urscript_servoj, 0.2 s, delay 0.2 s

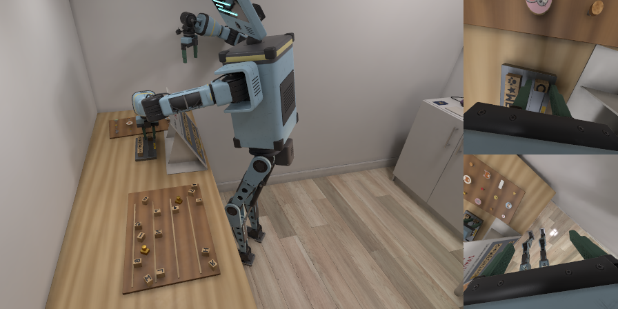R joints 108 34 -72 90 -84 111 -121, 480 -185 357, 0 0 -100, 0 -100 0, 110. L joints 86 33 -95 78 -100 75 -5, 523 212 29, -1 0 -100, -78 -62 1, 36. Torso joints 503. Base. Camera -423 1307 849, 32 -77 -56, -92 -40 2
servoj([1.8840, 0.5873, -1.2585, 1.5763, -1.4629, 1.9448, -2.1174]) # right
rq_move(0) # right
servoj([1.4995, 0.5702, -1.6604, 1.3568, -1.7407, 1.3056, -0.0833]) # left
rq_move(171) # left
set_torso([0.503])
set_base([0.000, 0.000, 0.0000])

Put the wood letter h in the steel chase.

servoj([1.5355, 0.5941, -1.6450, 1.3950, -1.7212, 1.3469, -0.0780]) # left
set_base([0.000, 0.000, -0.0003])
